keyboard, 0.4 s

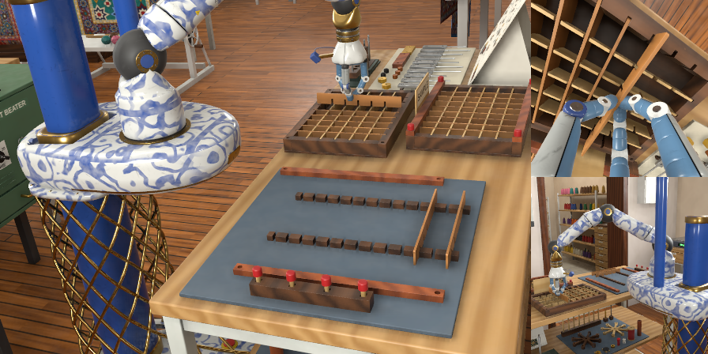R 159 603 1684, -1 100 -1, 38 1 92, 0, tips 0 -11 146, 6 3 145, -5 3 146. Base. Camera 671, -5 44 90, 99 12 0

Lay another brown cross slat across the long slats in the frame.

> d1 f3 s1 k1 l1 z5
